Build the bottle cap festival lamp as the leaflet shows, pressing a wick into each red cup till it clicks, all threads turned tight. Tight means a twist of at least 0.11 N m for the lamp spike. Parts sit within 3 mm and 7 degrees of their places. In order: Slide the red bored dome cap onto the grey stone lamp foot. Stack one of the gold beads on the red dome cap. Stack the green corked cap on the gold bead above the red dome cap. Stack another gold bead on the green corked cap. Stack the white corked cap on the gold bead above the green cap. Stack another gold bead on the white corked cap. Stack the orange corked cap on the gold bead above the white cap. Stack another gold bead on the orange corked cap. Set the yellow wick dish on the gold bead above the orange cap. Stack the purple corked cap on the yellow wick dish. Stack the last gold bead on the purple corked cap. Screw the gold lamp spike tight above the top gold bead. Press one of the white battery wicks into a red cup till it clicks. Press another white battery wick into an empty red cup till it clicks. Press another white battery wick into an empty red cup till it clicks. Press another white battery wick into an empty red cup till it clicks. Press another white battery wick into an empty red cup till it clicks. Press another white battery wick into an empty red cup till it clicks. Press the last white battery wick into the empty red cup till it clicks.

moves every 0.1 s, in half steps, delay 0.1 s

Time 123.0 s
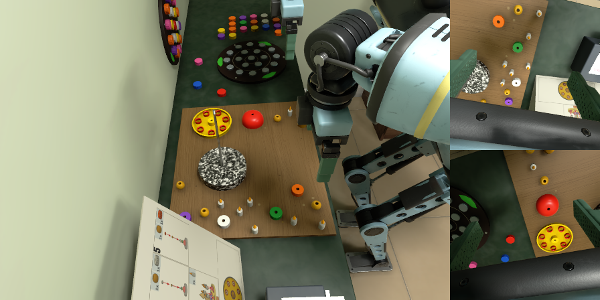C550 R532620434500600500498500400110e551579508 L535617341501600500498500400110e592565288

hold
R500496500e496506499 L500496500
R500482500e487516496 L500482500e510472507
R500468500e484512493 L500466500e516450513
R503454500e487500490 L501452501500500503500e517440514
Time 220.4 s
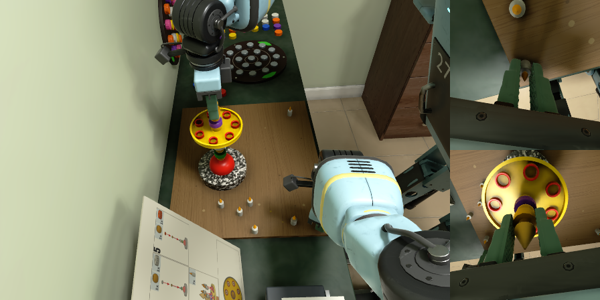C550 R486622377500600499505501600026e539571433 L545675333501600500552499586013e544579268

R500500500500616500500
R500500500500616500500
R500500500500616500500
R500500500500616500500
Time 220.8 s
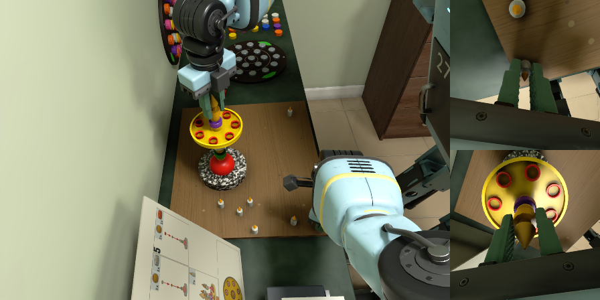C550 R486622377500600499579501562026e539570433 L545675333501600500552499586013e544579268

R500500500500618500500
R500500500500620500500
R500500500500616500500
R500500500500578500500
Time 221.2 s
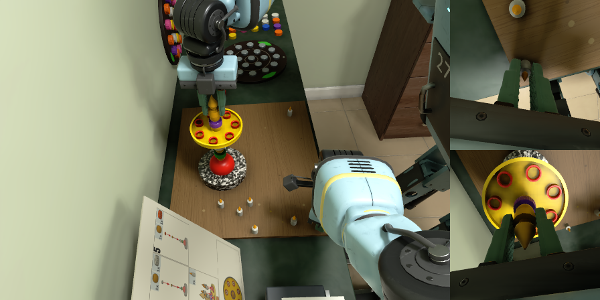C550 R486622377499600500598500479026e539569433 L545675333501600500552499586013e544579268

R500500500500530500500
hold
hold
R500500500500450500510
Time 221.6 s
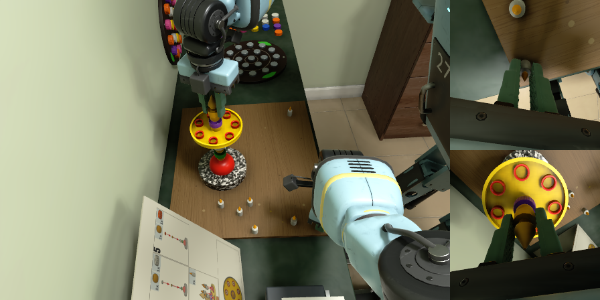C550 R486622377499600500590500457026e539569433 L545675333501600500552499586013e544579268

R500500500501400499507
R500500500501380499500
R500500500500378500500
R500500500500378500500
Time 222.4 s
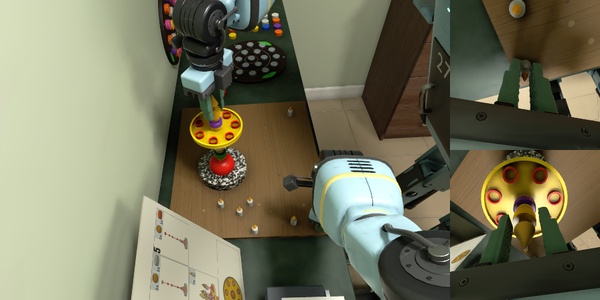C550 R486622377500600500542500591033e539571433 L545675333501600500552499586013e544579268

R500500500500380500500
R500500500500378500500
R500502500500378500500
R500502500500382500500
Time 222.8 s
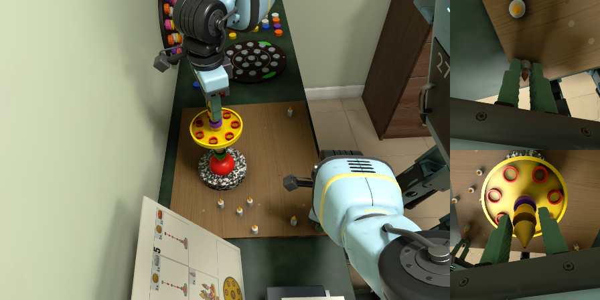C550 R486622377500600500446500584033e539572433 L545675333501600500552499586013e544579268

R500500500500384500500
R500500500500384500500
R500500500500384500500
R500500500500384500500
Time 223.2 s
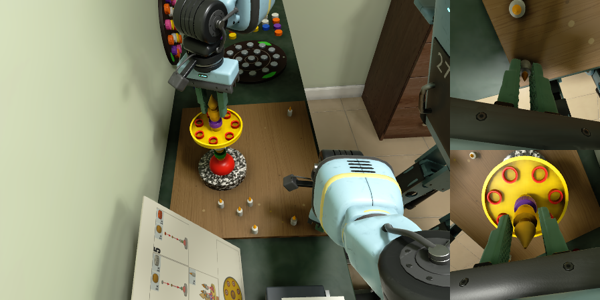C550 R486622377499600500403500525033e538573433 L545675333501600500552499586013e544579268

R500500500500386500500
R500500500500386500500
R500500500500384500500
R500500500500384500500
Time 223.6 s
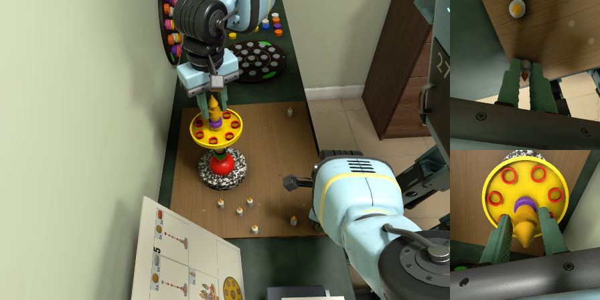C550 R486622377499600500417499444033e538573433 L545675333501600500552499586013e544579268

R500500500500384500500
R500500500500386500500
R500500500500386500500
R500500500500384500500
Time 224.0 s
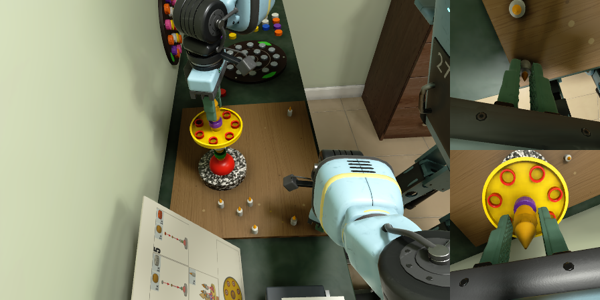C550 R486622377500600499488499401033e538574433 L545675333501600500552499586013e544579268

R500500500501384501500
R500500500501402501467
R500500500500446500500
hold
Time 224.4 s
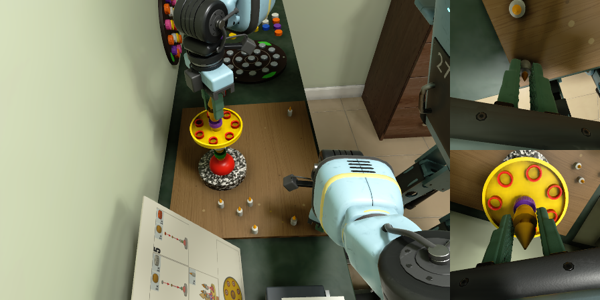C550 R486622377499600500559500419026e538574433 L545675333501600500552499586013e544579268

hold
R500500500500518500500
R500500500500560500500e501492499
R500500500500598500500
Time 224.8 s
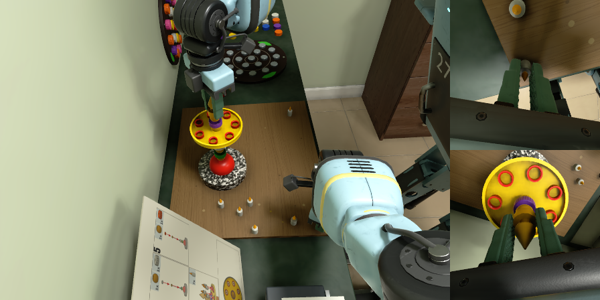C550 R486622377499600500552500415026e538574433 L545675333501600500552499586013e544579268

R500500500500614500500
R500500500500616500500
R499500501500614500500
R499500501500616500500
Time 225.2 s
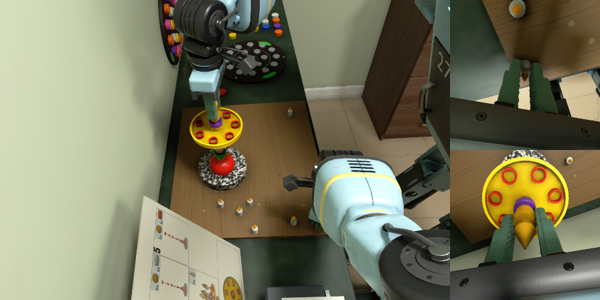C550 R486622376499600500463500407026e539573433 L545675333501600500552499586013e544579268

R499500501499616501500
R499500501499616501500
R499500501499616501500
R499500501499614501500
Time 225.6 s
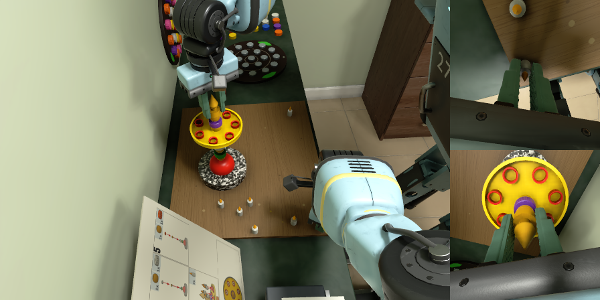C550 R486622376500600500409500457026e539573433 L545675333501600500552499586013e544579268

R499500501499614501500
R499500501500616500500
R500500503500618500500
R501500501500620500500e501490501
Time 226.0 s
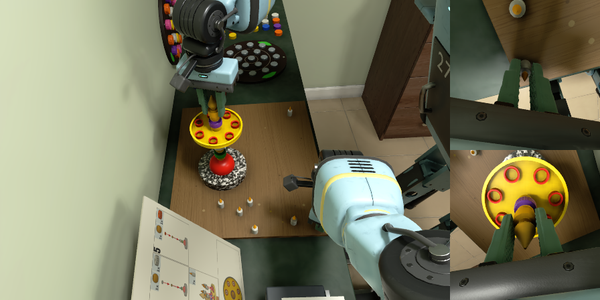C550 R486622376500600500408500540026e539573433 L545675333501600500552499586013e544579268

R501500501500620500500
R500500500500620500500
R500500500500622500500
R501500501500620500500
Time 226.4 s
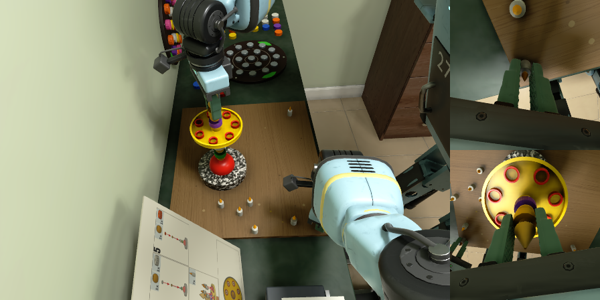C550 R486622376500600500484500599026e539571433 L545675333501600500552499586013e544579268

R501500501500620500500
R500500500500622500500
R500500500500622500500
R500500500500622500500
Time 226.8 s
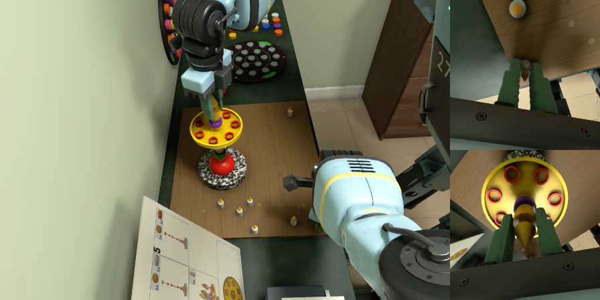C550 R486622377500600500558500581026e539571433 L545675333501600500552499586013e544579268

R500500500500620500500
R500500500500620500500
R500500500500622500500
R500500500500620500500
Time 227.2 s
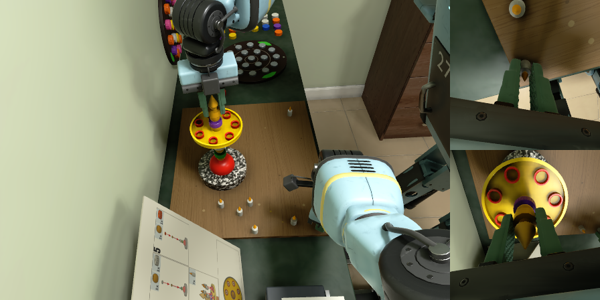C550 R486622377500600500600500494026e539570433 L545675333501600500552499586013e544579268

R500500500500586500500
R500500500500538500500
hold
hold
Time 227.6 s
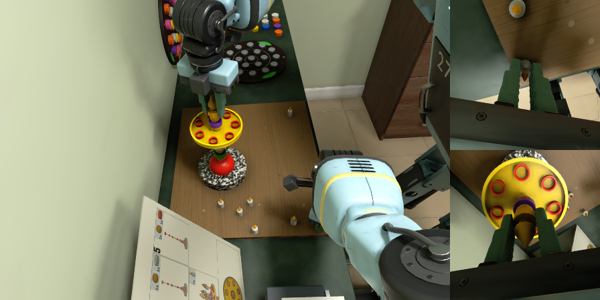C550 R486622377500600500590500457026e539569433 L545675333501600500552499586013e544579268

R500500500500500500510
R500500500500500500507
hold
hold
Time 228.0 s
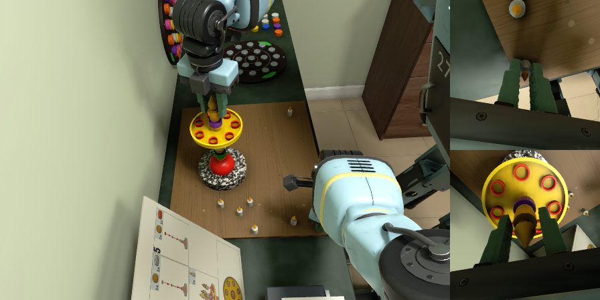C550 R486622377500600500590500457033e539569433 L545675333501600500552499586013e544579268

R500500500500486500500
R500500500500448500500
R500500500500412500500
R500500500500396500500
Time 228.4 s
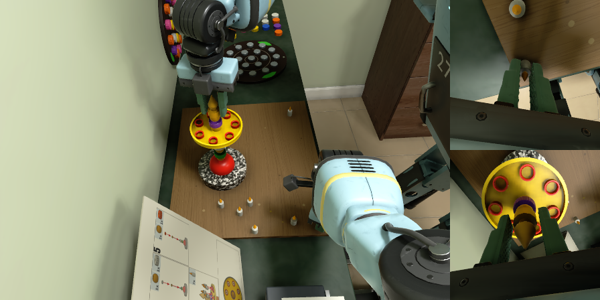C550 R486622377500600500600500491033e539570433 L545675333501600500552499586013e544579268

R500500500500394500500
R500500500500392500500
R500500500500392500500
R500500500500394500500
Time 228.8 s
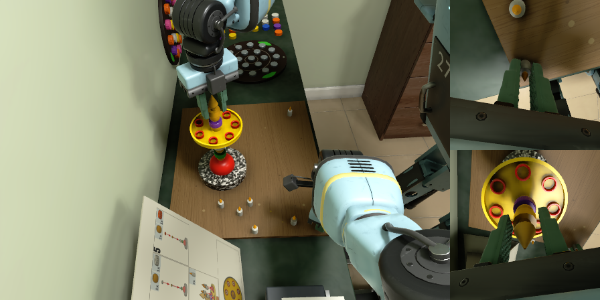C550 R486622377500600500582500557033e539571433 L545675333501600500552499586013e544579268

R500500500500392500500
R500500500500392500500
R500502500499394499500
R500502500499394499500
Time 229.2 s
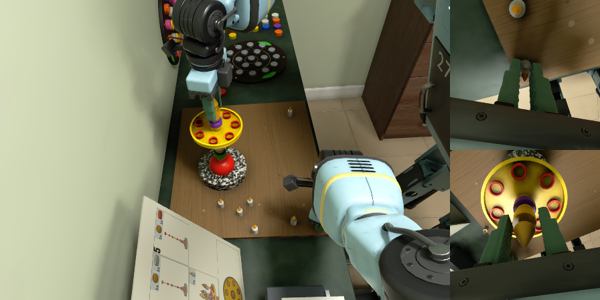C550 R486622377500600500517500599033e539571433 L545675333501600500552499586013e544579268

R500500500499394501500
R501498499499392501500
R500500500500392500500
R500500500500394500500
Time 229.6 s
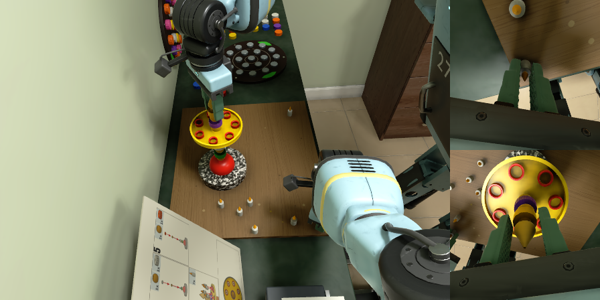C550 R486622376500600499442501581033e539572433 L545675333501600500552499586013e544579268

R500500500500394500500
R500500500500392500500
R500500500500392500500
R500500500500392500500
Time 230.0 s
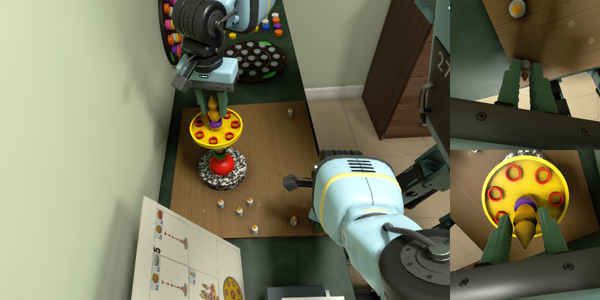C550 R486622377500600500401500516033e539573433 L545675333501600500552499586013e544579268

R500500500500392500500
R500500500499394499500
R500500500499394499500
R500502500500392500500
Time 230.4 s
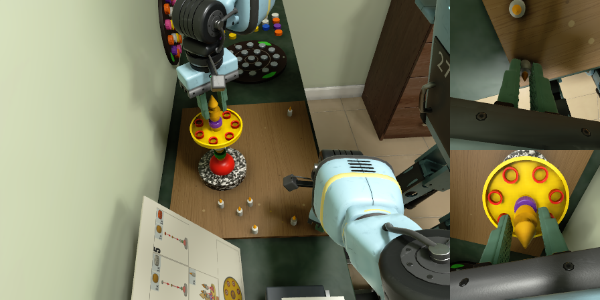C550 R486622377500600500419500441033e539573433 L545675333501600500552499586013e544579268

R500500500500406500500
R500500500500446500500
R500500500500482500500
hold
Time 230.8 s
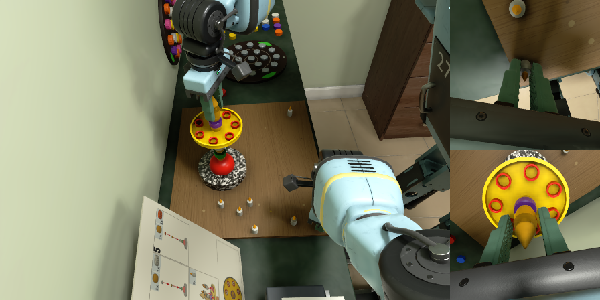C550 R486622376500600500461500408033e539574433 L545675333501600500552499586013e544579268

R499500501500500500467
hold
hold
hold
R500500500500514500500
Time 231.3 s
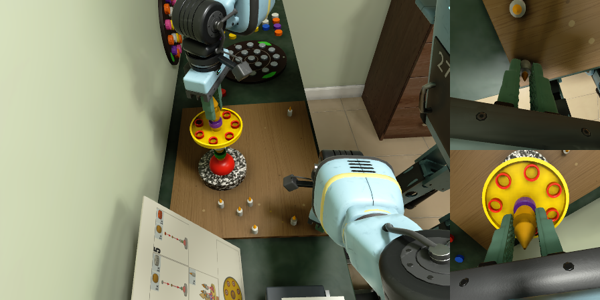C550 R486623376500600500461500408026e539574433 L545675333501600500552499586013e544579268

R500500500500556500500
R500502500500594500500
R501502501500610500500
R501504501500612500500e500492503
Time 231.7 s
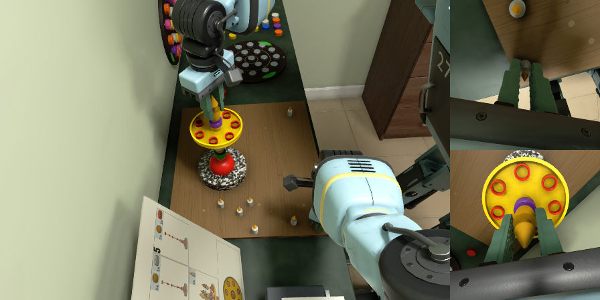C550 R486623376500600500430500428026e539574432 L545675333501600500552499586013e544579268

R500504500500612500500
R501504501501612499500
R501504501501614499500
R501504501501614499500
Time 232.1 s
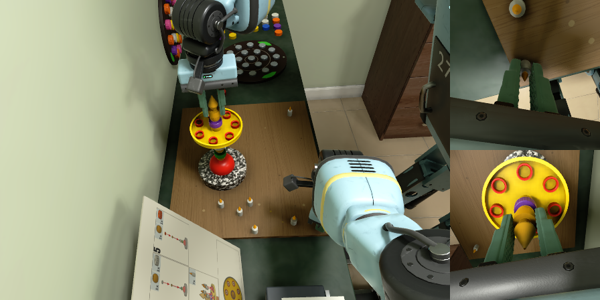C550 R486623376500600499400500503026e539573433 L545675333501600500552499586013e545579268

R501504501501612499500
R501504501501612499500
R501504501501612499500
R501504501501614499500
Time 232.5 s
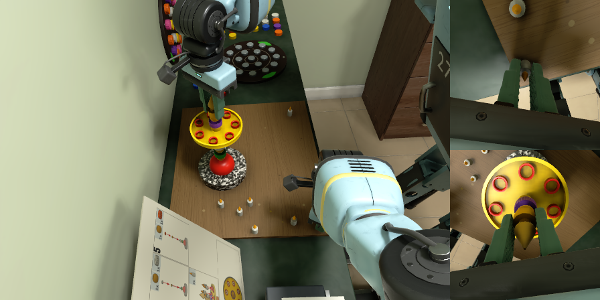C550 R486623376500600499435500576026e539572433 L545675333501600500552499586013e544579268

R501504501501614499500
R501504501501612499500
R501504501501612499500
R501504501501608499500
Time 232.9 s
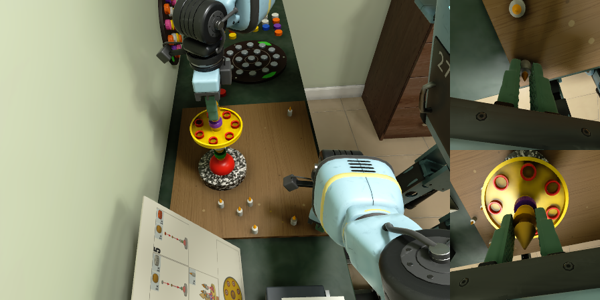C550 R486623376500600499523501597026e539571433 L545675333501600500552499586013e544579268

R500504500500594500500
R500504500500578500500
R500504500500572500500
R500504500499572499500
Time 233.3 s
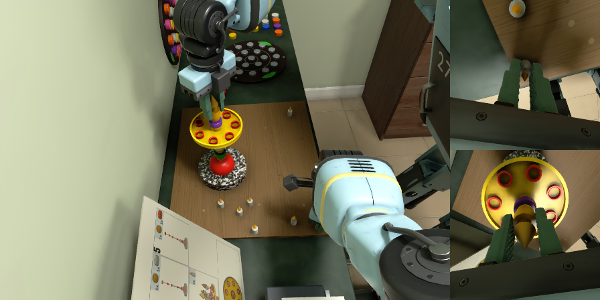C550 R486623377499600500574501568026e539571433 L545675333501600500552499586013e544579268

R500504500499570499500
R500504500500564500500
R500500500500494500500
hold
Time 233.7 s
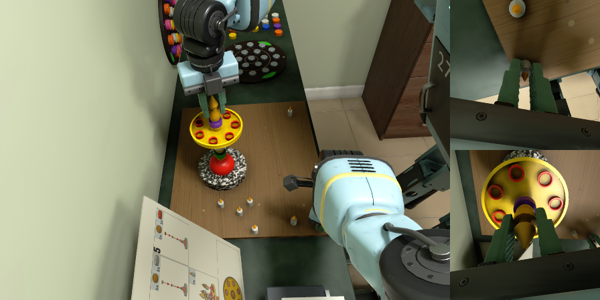C550 R486623377499600500597501524026e539571433 L545675333501600500552499586013e545579268

hold
hold
hold
R500502500500512500500
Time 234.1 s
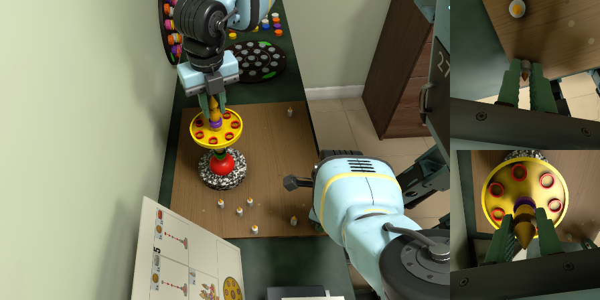C550 R486623377499600499593501537026e539571433 L545675333501600500552499586013e544579268

R500502500500522500500
R500502500500518500500
hold
hold
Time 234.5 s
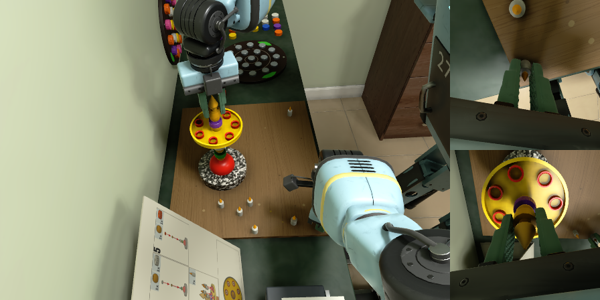C550 R486623377499600500596501527026e539571433 L545675333501600500552499586013e545579268

R500502500500502500510
R500502500500502500508
hold
hold
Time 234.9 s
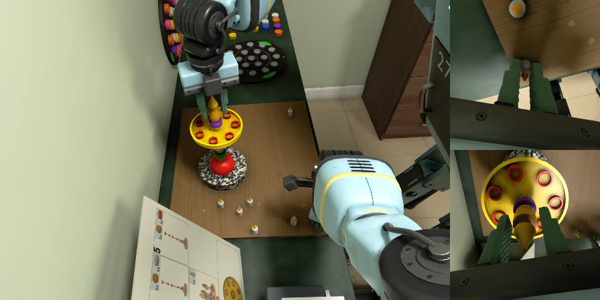C550 R486623377500600500597501526034e539571433 L545675333501600500552499586013e544579268

R500498497500498500500
R504494484500496500500
R511488469500490500500
R523484453500470500500
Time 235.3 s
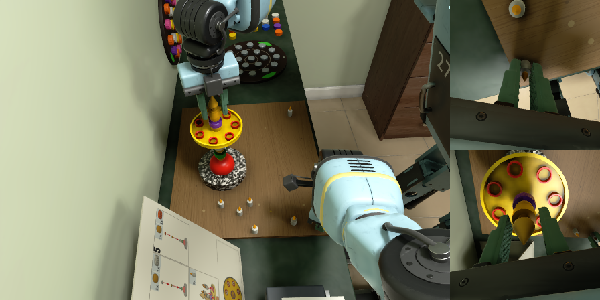C550 R487622373500600499596501530034e539570431 L545675334501600500552499586013e544579268

R533484449500448500500 L500496500
R543492467500438500500 L499480501
R547502495500436500500 L493460504
R550516529500436500500 L480438514
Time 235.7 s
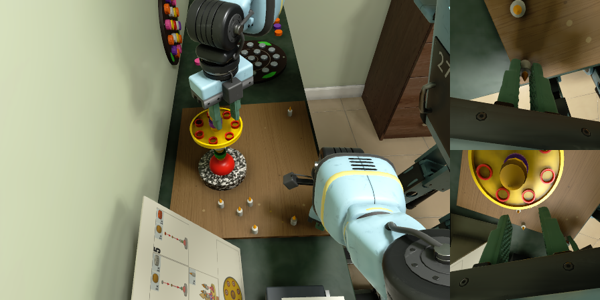C550 R496620367499600500575501566034e539569431 L545671334501600500552499585013e545576267

R553526552500434500500 L466422526
R552532567500434497500 L452422535
R549534570500434497500 L443428542
R546534570500436500500 L434436547e488466541
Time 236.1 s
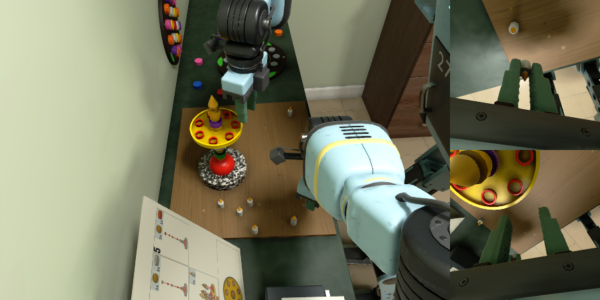C550 R505625378500600500540500592034e540572444 L537656339501600500552500586013e545569269

R543532570500436500500 L430440549e486472545
R545532572501436499500 L430442549e488480544
R546532570501436499500 L430444549501500499500e488484550
R545530569500434500500 L430442549
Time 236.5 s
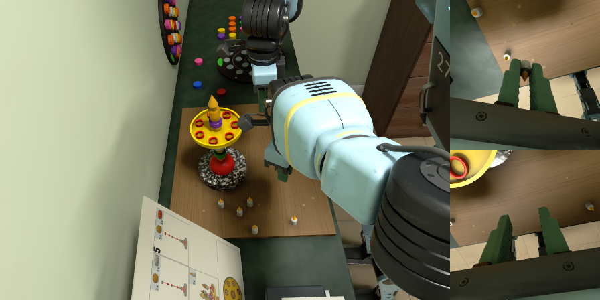C550 R516633395500600500487500599034e546576466 L520642351501600500552499585013e541563281

R545534572500434497500 L430444549
R545534572501434499500 L431444550
R543534570500434500500 L428446550
R545538569500436500500 L431456547e491496575
